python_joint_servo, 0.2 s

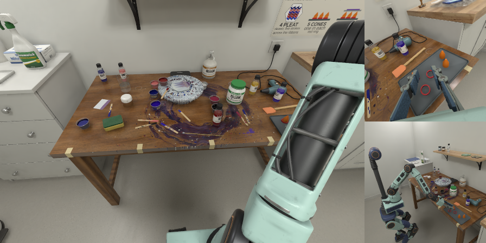R joints 35 38 -21 110 -49 -33 -138, 513 -481 87, 70 -42 -57, -51 -86 1, 39. Torso joints 256. Base. Head -4 45. Camera 1 130 615, 71 -5 -71, -7 -100 0
arm.servo_j([0.606, 0.666, -0.370, 1.923, -0.849, -0.581, -2.414])
arm.gripper.move(0.039)
torso.move(0.256)
base.move(0.000, 0.000, 0.000)
head.move(-0.069, 0.784)

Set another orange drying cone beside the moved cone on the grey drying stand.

arm.servo_j([0.696, 0.670, -0.384, 1.924, -0.955, -0.646, -2.378])
